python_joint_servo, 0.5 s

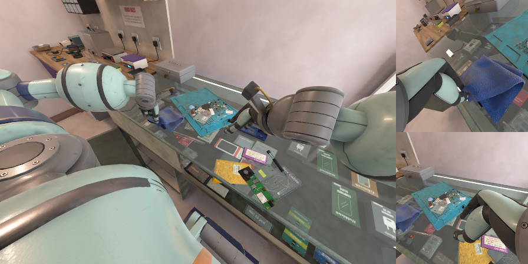R joints 91 16 -83 126 50 -76 117, 401 146 144, -9 55 -83, 99 14 -1, 19, tips 15 23 125, 15 71 126, 6 43 74, -10 41 66. L joints 80 96 -84 141 54 -101 117, 344 458 41, 2 -3 -100, -31 -95 2, 0, tips 16 -38 124, 16 -56 124, 6 -45 63, -10 -44 55. Torso joints 320. Camera 111 49 415, 55 42 -72, 60 -80 -1
right.servo_j([1.583, 0.278, -1.441, 2.192, 0.877, -1.322, 2.038])
right.gripper.move(0.019)
right.move_thumb(0.015, 0.023, 0.125)
right.move_index(0.015, 0.071, 0.126)
right.move_middle(0.006, 0.043, 0.074)
right.move_ring(-0.010, 0.041, 0.066)
left.servo_j([1.392, 1.668, -1.474, 2.467, 0.941, -1.764, 2.035])
left.gripper.move(0.000)
left.move_thumb(0.016, -0.038, 0.124)
left.move_index(0.016, -0.056, 0.124)
left.move_middle(0.006, -0.045, 0.063)
left.move_ring(-0.010, -0.044, 0.055)
torso.move(0.320)

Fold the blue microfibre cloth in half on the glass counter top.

right.servo_j([1.510, 0.106, -1.487, 2.064, 0.730, -1.293, 2.118])
right.move_thumb(0.015, 0.022, 0.125)
right.move_ring(-0.010, 0.040, 0.065)
left.servo_j([1.401, 1.865, -1.473, 2.471, 0.934, -1.349, 1.655])
left.move_thumb(0.017, -0.052, 0.119)
left.move_index(0.019, -0.043, 0.119)
left.move_ring(-0.010, -0.043, 0.056)
